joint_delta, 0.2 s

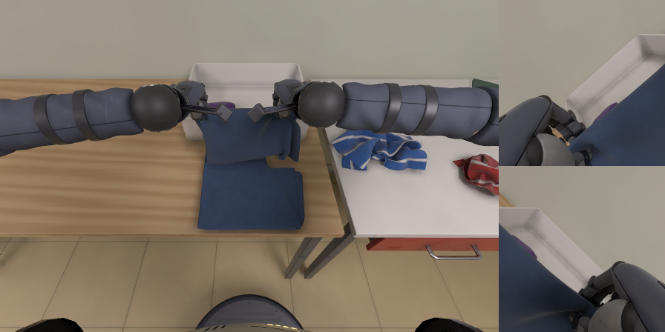R joints 90 39 -94 119 33 -73 79, 574 -80 1020, 34 1 -94, 93 18 33, 2, tips 19 45 121, 20 62 125, 4 61 124, -12 57 122, -27 58 109. L joints 88 45 -91 122 32 -76 79, 568 122 1021, 34 1 -94, -94 9 -34, 4, tips 15 -44 122, 20 -63 126, 4 -62 125, -13 -57 122, -27 -58 109. Torso joints 686. Base. Head 0 53. Camera 125 0 1389, 61 0 -80, 0 -100 0

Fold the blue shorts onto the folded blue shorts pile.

R489507496533466480522498t500520490i500482493m500494497r500499500l500501500 L488504494534464471523496t504477489i500519493m501507497r500500499l500500500 B500500500 E500501
